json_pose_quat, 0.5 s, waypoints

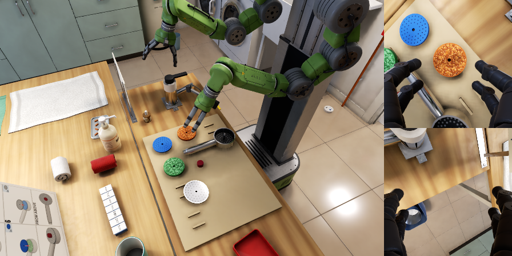R 495 -307 166, 31 -8 -95, 87 -36 32, 126, tips 18 -74 147, 18 74 147, -18 74 147, -18 -74 147. L 503 58 89, 40 -13 -91, -69 -70 -20, 79, tips 18 48 147, 18 -48 147, -18 -48 147, -18 48 147. Camera 808 674 825, -29 -60 -75, -89 45 -2
{"right": {"position": [0.495, -0.307, 0.166], "rotation": [0.123, 0.819, 0.551, 0.108], "gripper": 0.126, "thumb": [0.018, -0.074, 0.147], "index": [0.018, 0.074, 0.147], "middle": [-0.018, 0.074, 0.147], "ring": [-0.018, -0.074, 0.147]}, "left": {"position": [0.503, 0.058, 0.089], "rotation": [0.021, -0.896, 0.388, -0.215], "gripper": 0.079, "thumb": [0.018, 0.048, 0.147], "index": [0.018, -0.048, 0.147], "middle": [-0.018, -0.048, 0.147], "ring": [-0.018, 0.048, 0.147]}}

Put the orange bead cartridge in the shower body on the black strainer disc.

{"left": {"position": [0.532, 0.047, 0.031], "rotation": [0.001, -0.918, 0.397, -0.003], "thumb": [0.018, 0.047, 0.147], "index": [0.018, -0.047, 0.147], "middle": [-0.018, -0.047, 0.147]}}
